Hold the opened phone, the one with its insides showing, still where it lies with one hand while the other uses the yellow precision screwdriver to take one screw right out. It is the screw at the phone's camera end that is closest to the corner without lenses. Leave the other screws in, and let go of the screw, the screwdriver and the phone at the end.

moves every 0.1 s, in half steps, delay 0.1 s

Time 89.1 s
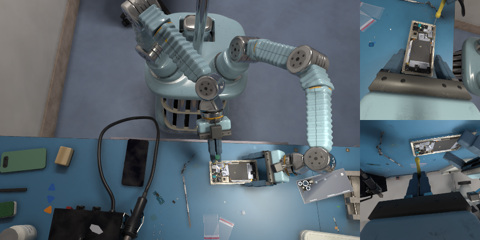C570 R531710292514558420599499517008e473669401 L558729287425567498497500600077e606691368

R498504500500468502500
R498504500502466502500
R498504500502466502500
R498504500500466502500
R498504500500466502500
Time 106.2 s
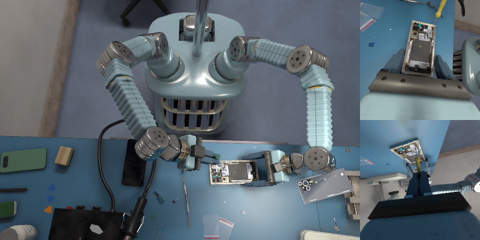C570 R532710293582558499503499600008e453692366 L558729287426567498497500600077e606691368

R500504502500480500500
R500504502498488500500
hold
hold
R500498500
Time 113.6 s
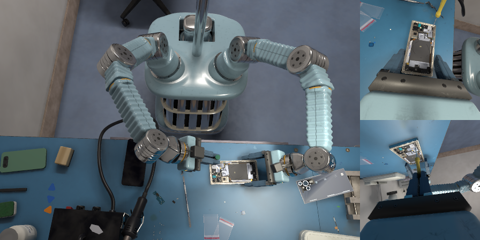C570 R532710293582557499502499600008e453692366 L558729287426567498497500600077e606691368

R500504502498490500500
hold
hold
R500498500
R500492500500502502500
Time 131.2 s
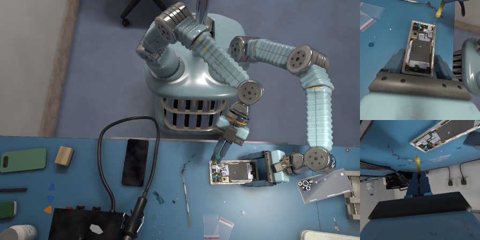C570 R531710292461556427589501454008e499675394 L558729287425567498497500600077e606691368

R498502502
hold
R498504500
R496504501502494498500
R496504501502486498500
R496504501502478498500
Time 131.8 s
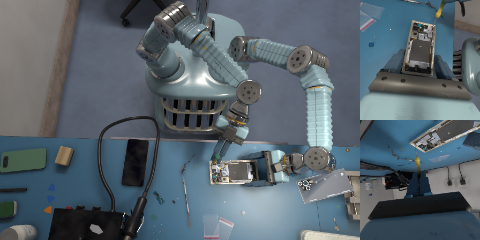C570 R531710292464556426590500456008e498674394 L558729287425567498497500600077e606691368

R498504500502472500500
R498504500502468500500
R498504500502466502500
R498504500502466502500
R498504502502466500500
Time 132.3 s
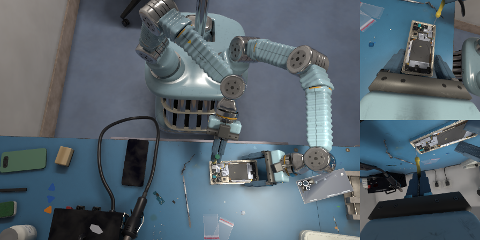C570 R531710292484556419598500481008e487671398 L558729287425567498497500600077e606691368

R498504502502466500500
R500504502502466502500
R500506500502466502500
R500506500502466502500
R498506500502466500500
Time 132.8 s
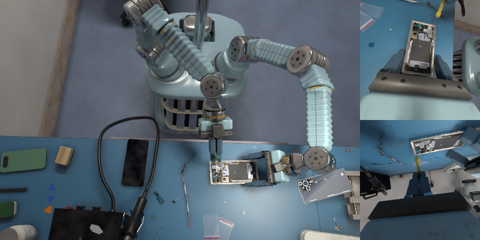C570 R531710292508556418599500510008e475669401 L558729287425567498497500600077e606691368

R498506500502466500500
R500506502502466502500
R500506502502466502500
R500506502502466502500
R498506502502466502500
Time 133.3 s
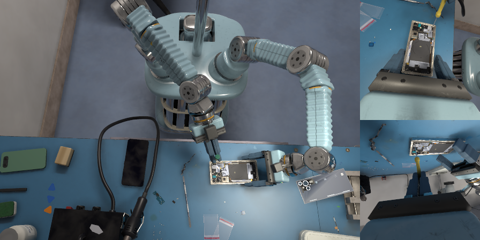C570 R531710292532557424592500539008e466669401 L558729287425567498497500600077e606691368

R500506502502466502500
R500506500502466502500
R500506500502466502500
R500506502500466502500
R500506502500466502500
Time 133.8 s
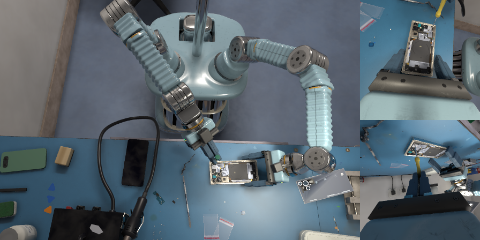C570 R532710292553557437577499564008e457672397 L558729287426567498497500600077e606691368

R500506502500466502500
R500506500502466500500
R500506502500466500500
R500504502500466502500
R502504502500466502500
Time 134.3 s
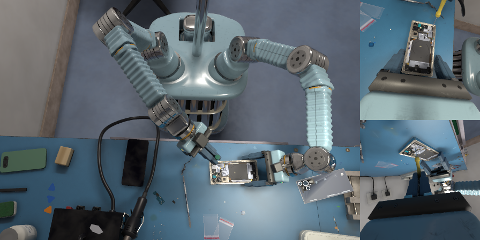C570 R532710292569557455555500583008e451676389 L558729287426567498497500600077e606691368

R500504502500464500500
R500504502500464500500
R500504502500466500500
R502504502500466500500
R502504502500466500500
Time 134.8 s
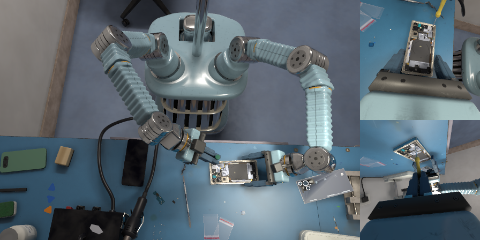C570 R532710293580557480525499597008e449685376 L558729287426567498497500600077e606691368

R502504502500466500500
R502504502500466500500
R502504502500466500500
R502504502498472500500
R502504502498480500500
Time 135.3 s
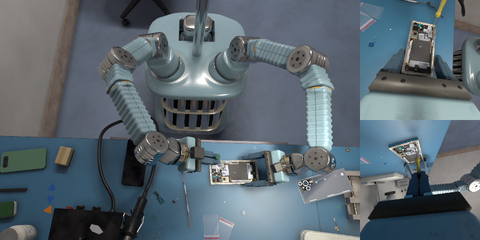C570 R532710293582557503497499600008e454694363 L558729287426567498497500600077e606691368

R500504502
R500504502500496500500
hold
hold
R502498502500500500500
R502492502500502500500
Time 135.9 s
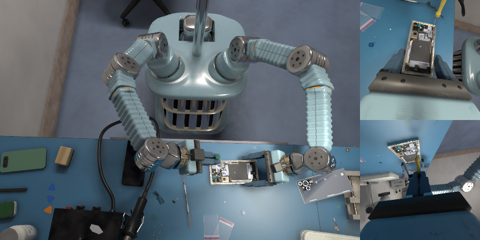C570 R532710293582557506493499600008e456696362 L558729287426567498497500600077e606691368

R500490502500516500500
R500490502498532500500
R498492500498554500500
R498496498500572500500
R496496499500584500500
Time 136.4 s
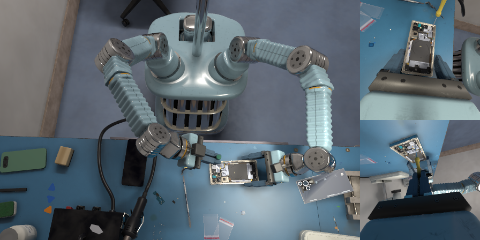C570 R533709292579557479527499596008e450685376 L558729287426567498497500600077e606691368

R494498501498586502500
R494496501498586502500
R496494501498578500500
R496494501498568500500
R496496501500564500500
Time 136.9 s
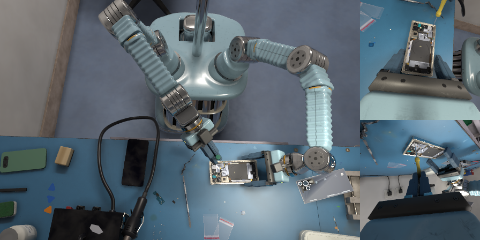C570 R532709292547558433582500558008e459671398 L558729287426567498497500600077e606691368

R496496501500570500500
R496494501498578502500
R496492501496584502500
R496490501496586502500
R496492501496584501500
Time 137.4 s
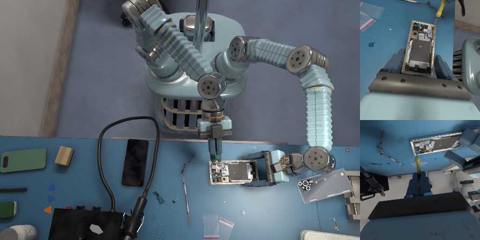C570 R531709292503558418600500503008e474669401 L558729287426567498497500600077e606691368

R498492502496574502500
R498494502498560502500
R499496504498540500500
R498500502
R496500502
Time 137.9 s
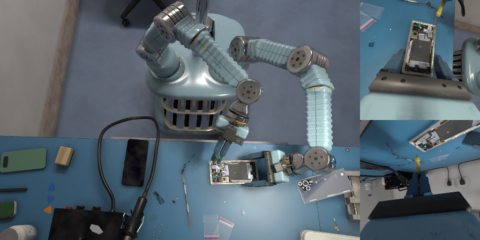C570 R531709292462557427589500454008e498674394 L558729287425567498497500600077e606691368

R496502502
R498500502
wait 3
R498498502
R498500502
R498500502
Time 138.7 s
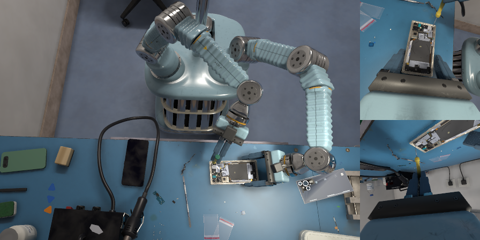C570 R531710292462556427589500454008e498675394 L558729287425567498497500600077e606691368

R498502502
R498504502
R498504500502494500500
R498504500502486500500
R498504500502478500500
R498504500502472500500
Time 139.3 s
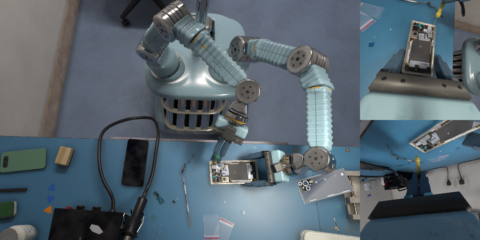C570 R531710292465556425591500458008e497674395 L558729287425567498497500600077e606691368

R498504502502466500500
R498504502502466500500
R498504502502466502500
R498504500502466502500
R498504500502466500500
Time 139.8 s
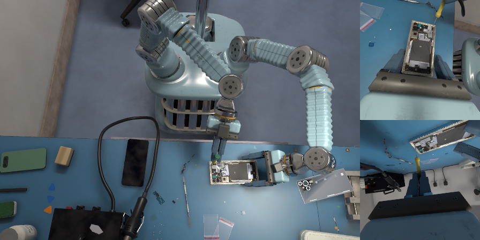C570 R531710292486556418599500484008e485670399 L558729287425567498497500600077e606691368

R498504502502466500500
R500504502502466502500
R500506502502466502500
R500506500502466502500
R498506502502466502500
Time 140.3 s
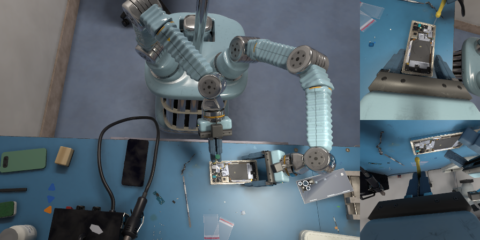C570 R531710292513556418599500516008e471669401 L558729287425567498497500600077e606691368

R498506502502466502500
R498506502502466502500
R500506500502466502500
R500506500502466502500
R500506500502466502500
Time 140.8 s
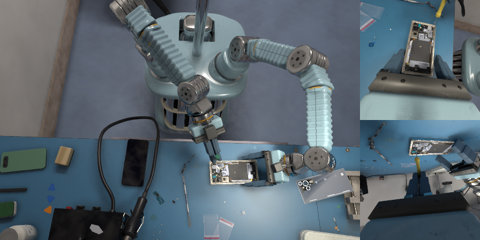C570 R532710292535556425591500542008e464669401 L558729287425567498497500600077e606691368

R498506500502466502500
R500506502500466502500
R500504502500468502500
R500504502500466502500
R500504500500466502500
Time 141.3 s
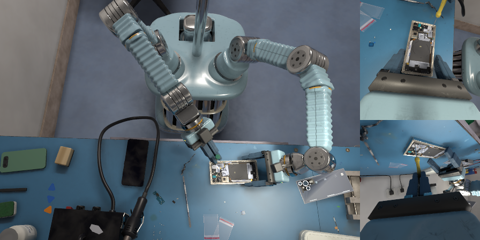C570 R532710292554557438575500566008e456672396 L558729287426567498497500600077e606691368

R500504500500466500500
R500504502500466500500
R500504502500466500500
R500504502500466502500
R500504502500464502500
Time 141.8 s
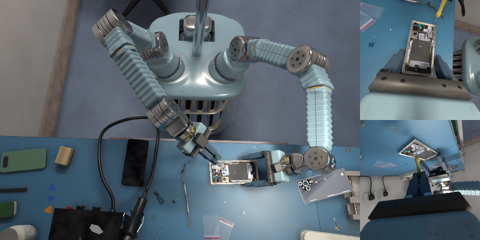C570 R532710292570557457553499585008e450677387 L558729287426567498497500600077e606691368

R500504502500464500500
R500504502500466500500
R500504502500466500500
R502504502500466500500
R502504502500466500500
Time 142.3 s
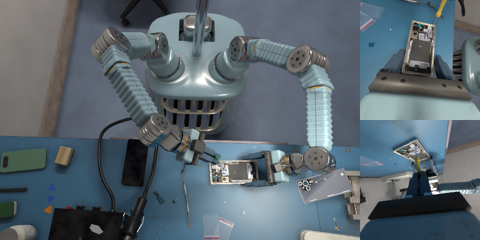C570 R532710293580557480525499597008e449685376 L558729287426567498497500600077e606691368

R502504502498466500500
R502504502498468500500
R502504502500472500500
R502504502500480500500
R502504502498488500500
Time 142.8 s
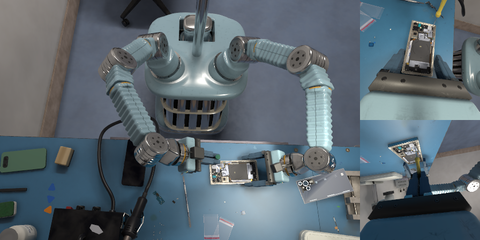C570 R532710293582557503498499600008e454694364 L558729287426567498497500600077e606691368

hold
hold
R500498500
R500492500500504500500
R500490500500516500500
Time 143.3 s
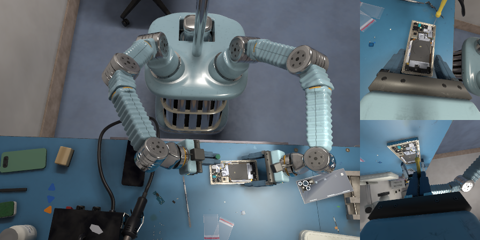C570 R532710293582557507492499600008e455696362 L558729287426567498497500600077e606691368

R500488502500532500500
R498492502500554500500
R498496500498572500500
R496498499498582502500
R496498499498588502500
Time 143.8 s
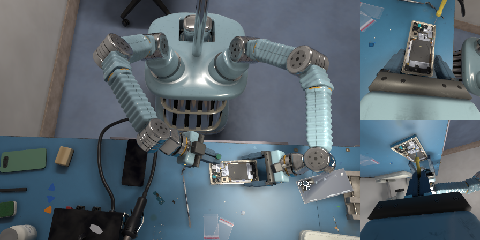C570 R533709293579557479526499596008e450685376 L558729287426567498497500600077e606691368

R494496501498586502500
R494494501498576500500
R496494501500570500500
R498496500500566500500
R498494502498568500500
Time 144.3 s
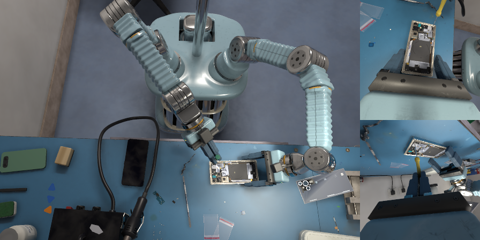C570 R532709292547558433582500558008e459671398 L558729287426567498497500600077e606691368

R496494501498576500500
R496494501498584502500
R496492499496586502500
R496492501496586502500
R496492502496576502500
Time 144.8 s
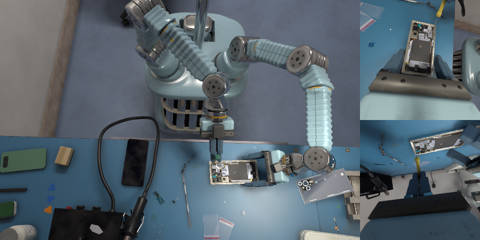C570 R531709292497558418600500497008e479669400 L558729287426567498497500600077e606691368

R499494504498560502500e588532465
R497496504498538500500
R496500502498520500500
R498502502
hold
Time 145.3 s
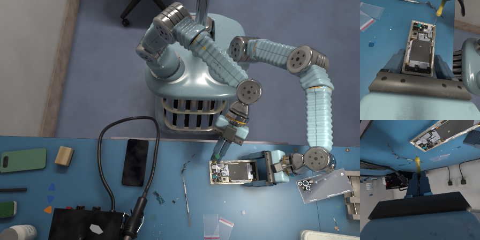C570 R530709292461556427589500454008e498675393 L558729287425567498497500600077e606691368

hold
hold
R498500502
hold
R498500502
R498502502
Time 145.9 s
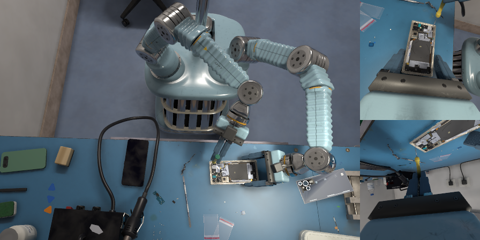C570 R530710292461556427588501453008e498675393 L558729287425567498497500600077e606691368

hold
R498504500500498500500
R498504500502492500500
R498504500502486500500
R498504500502478500500
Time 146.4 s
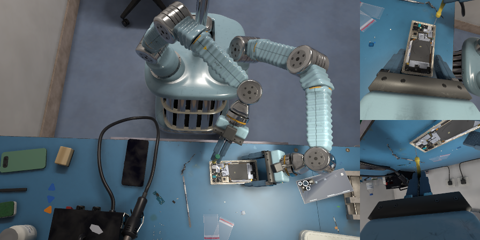C570 R531710292463555425590501456008e496674394 L558729287425567498497500600077e606691368

R498504500502472500500
R498504500502466500500
R498504502502466500500
R498504502502466500500
R498504500502466500500
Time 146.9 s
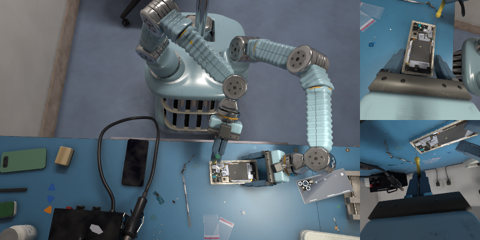C570 R531710292481555419598500478008e486670398 L558729287425567498497500600077e606691368

R498504500502466500500
R498504500502466502500
R500506500502466502500
R500506500502466502500
R500506502502466500500
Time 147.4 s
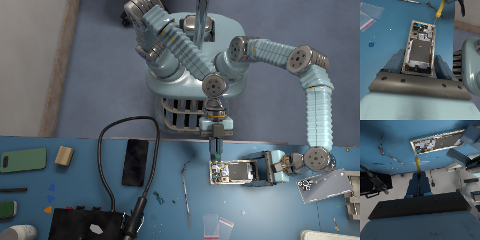C570 R531710292506556417600500507008e475669401 L558729287425567498497500600077e606691368

R498506502502466500500
R500506502502466502500
R500506500502466502500
R500506500502466502500
R500506502502466502500
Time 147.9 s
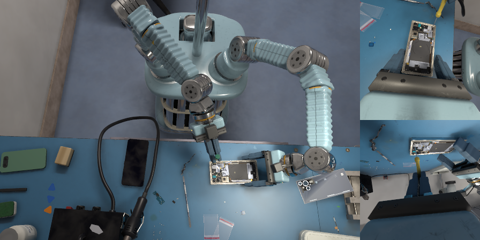C570 R531710292530556423593500536008e465669401 L558729287425567498497500600077e606691368

R500506502502468502500
R500506502502468502500
R500506500502466502500
R500506500500464502500
R500506500500466500500
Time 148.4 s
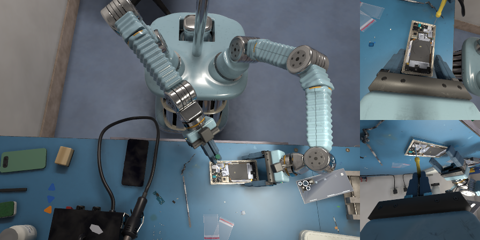C570 R532710292553556437577500564008e456672396 L558729287426567498497500600077e606691368

R500506502500466500500
R500506502500466502500
R500504502500464502500
R500504500500466502500
R500504500500466500500
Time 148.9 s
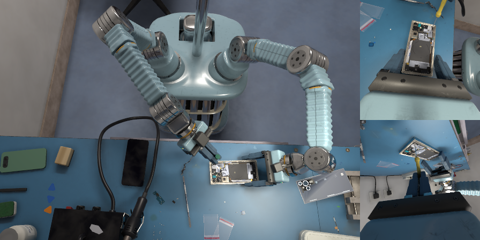C570 R532710292568556453558500582008e451677389 L558729287426567498497500600077e606691368

R500504502500466500500
R500504502500466500500
R500504502500464500500
R500504502500466500500
R502504502500466500500
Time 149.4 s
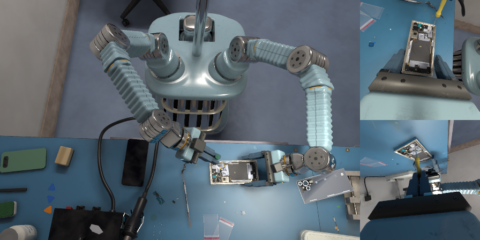C570 R532710293580556477528499596008e448685376 L558729287426567498497500600077e606691368

R502504502500466502500
R502504502500466502500
R500504502500466500500
R500504502500472498500
R500504502498480500500
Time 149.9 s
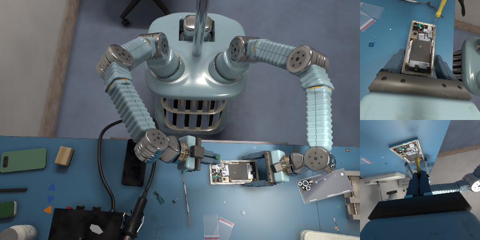C570 R532710293582557499502499600008e452693365 L558729287426567498497500600077e606691368

R500504502498488500500
hold
hold
hold
R502498500
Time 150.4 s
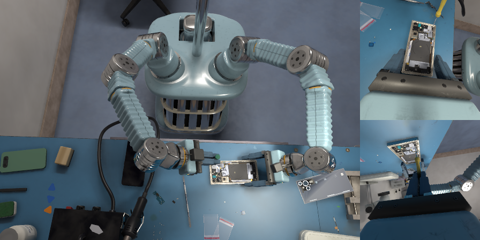C570 R532710293583556507492499600008e455696361 L558729287426567498497500600077e606691368

R502492500500504500500
R500490500500516500500
R498490502500534500500
R498492502498554500500
R498494500498570500500
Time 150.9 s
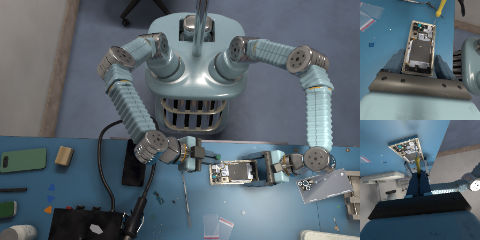C570 R533709293582556489514499599008e450689370 L558729287426567498497500600077e606691368

R496498499498582502500
R496500499500586502500
R494496501498586502500
R494494501498576500500
R496492502498568500500
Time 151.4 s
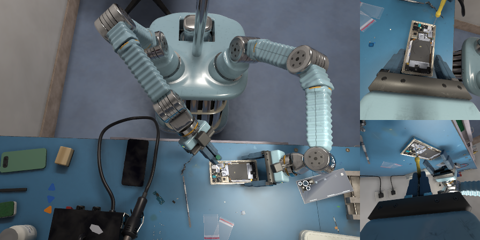C570 R532709292558557442570500571008e453675391 L558729287426567498497500600077e606691368

R498494500500564500500
R498494500498566500500
R496496501498576502500
R496494501498584502500
R496490501496586501500
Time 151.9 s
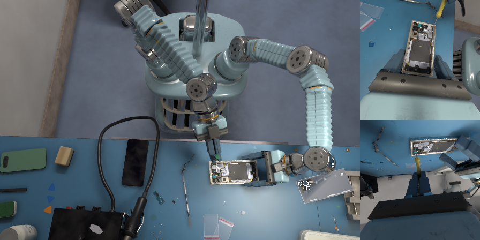C570 R531710292516558420598500520008e468669401 L558729287426567498497500600077e606691368

R494490501496586501500
R496492502496578502500
R498494502498562502500
R499498504498542502500
R498500502
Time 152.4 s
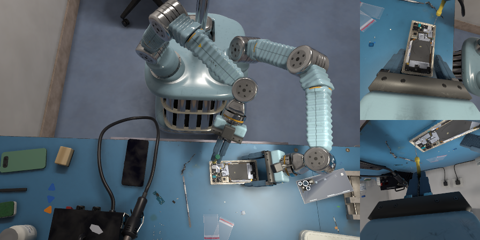C570 R531709292465556425591500458008e494673395 L558729287425567498497500600077e606691368

R498502502
hold
hold
hold
R498500502
hold
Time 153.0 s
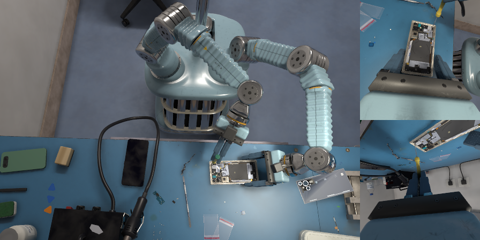C570 R531709292461556427589501454008e498675394 L558729287425567498497500600077e606691368

R498500502
R498502502
hold
R498504502500500500500
R498504500500494500500
